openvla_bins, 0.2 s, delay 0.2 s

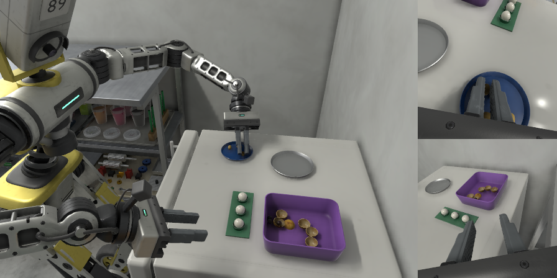R -25 164 610, 87 17 47, 35 46 -82, 38. L 105 35 1000, 3 95 -30, -100 3 1, 10. Base. Camera 1467, -3 -83 -56

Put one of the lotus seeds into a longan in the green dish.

128 128 128 128 128 128 87 126 125 118 135 144 128 21 128 128 128
